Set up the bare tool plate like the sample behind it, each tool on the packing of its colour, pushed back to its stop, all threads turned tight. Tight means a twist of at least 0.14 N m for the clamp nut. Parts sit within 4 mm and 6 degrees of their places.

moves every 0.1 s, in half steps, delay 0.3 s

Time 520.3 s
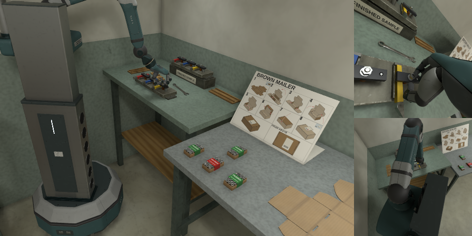C529 R487654618503600499600497508009t518531607i517566608m507543574e429518610

R502500530504500500500i500501500
R502498532504500500500
R489498521t504502499
R470500502t502502499
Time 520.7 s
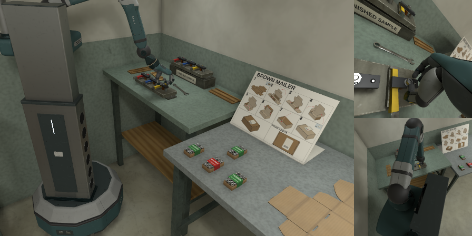C529 R491654620502600500600498508009t515529607i518563608m507543574e430520611

R469500482
R486498473496500500500t499500500
R498500472494500500500t499500500
R500502470i500496499
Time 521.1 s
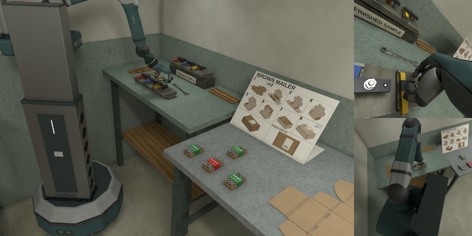C529 R488654624502600502600498508008t518531606i518563608m507543574e429519613

R515500479
R534500496i500496499
R529500514i500499500
R512500525504500500500
